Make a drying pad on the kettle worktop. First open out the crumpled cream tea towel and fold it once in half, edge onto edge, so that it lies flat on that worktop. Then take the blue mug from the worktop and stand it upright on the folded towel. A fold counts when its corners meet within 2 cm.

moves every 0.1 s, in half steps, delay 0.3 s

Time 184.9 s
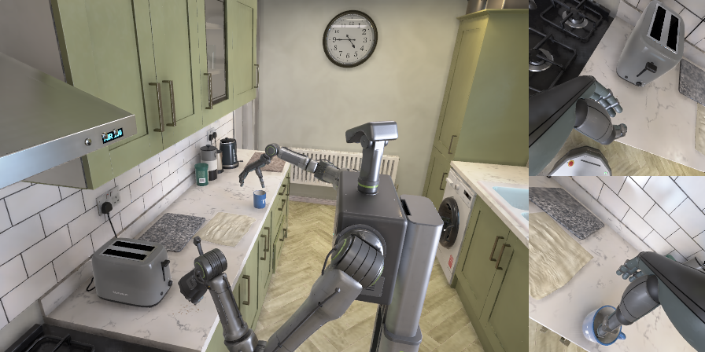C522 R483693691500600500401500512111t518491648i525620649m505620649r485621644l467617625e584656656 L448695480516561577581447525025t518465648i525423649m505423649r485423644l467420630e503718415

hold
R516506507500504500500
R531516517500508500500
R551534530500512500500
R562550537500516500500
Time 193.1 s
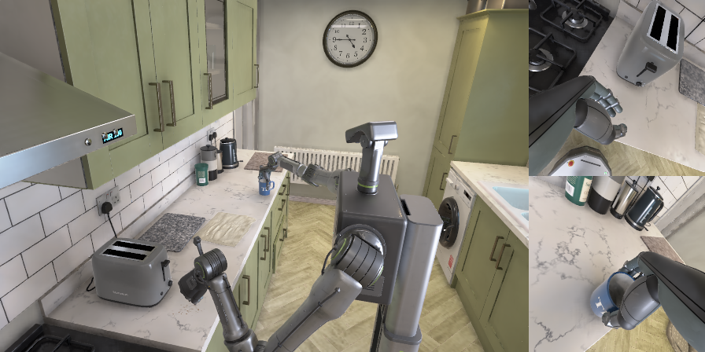C522 R500715742500600500453500588070t518510648i525598649m505598649r485592644l467594630e567660652 L448695480516561577581447525025t518465648i525423649m505423649r485423644l467420630e503718415

R502506496
R502506494
R502506494
R502494496
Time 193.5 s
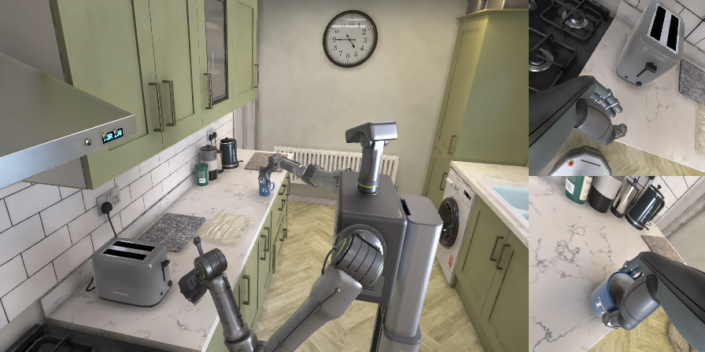C522 R500717742500600500453500588070t518510648i525598649m505598649r485592644l467594630e567661652 L448695480516561577581447525025t518465648i525423649m505423649r485423644l467420630e503718415

R502494496
hold
hold
hold
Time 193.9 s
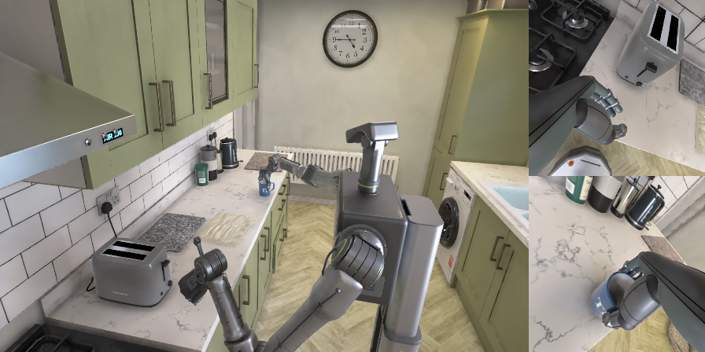C522 R500717742500600501453500588070t517510648i525598649m505598649r485592644l467594630e567661652 L448695480516561577581447525025t518465648i525423649m505423649r485423644l467420630e503717415

hold
R502496496t501525498i500485499m501491499
Rt500511500i500493500m500496500
Rt500499500i499500500m499500500
Ri500501500m500501500r500501500l500501500
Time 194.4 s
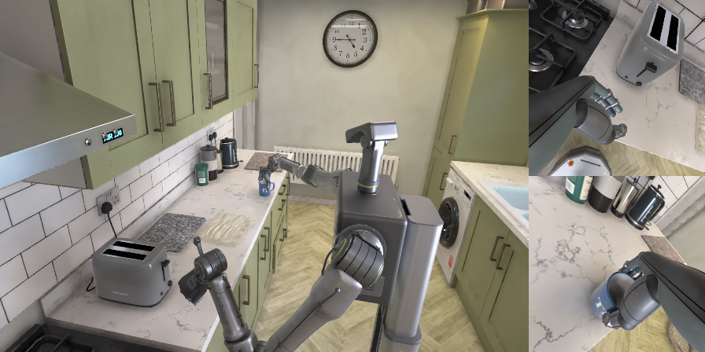C522 R500717742500600501453500588070t517510648i525598649m505598649r485592644l467594630e567661652 L448695480516561577581447525025t518465648i525423649m505423649r485423644l467420630e503718415

Ri500501500
Rt500501500i500501500m500501500r500502500l500502500
Rt500499500i500502500m500502500r500503500l500503500
Rt500496500i500505500m500506500r500507500l500507500
Rt500493500i500508500m500509500r500513500l500512499
Rt500492500i500510500m500510500r500516500l500515497
Rt500492500i500511500m500510500r500515500l500513496
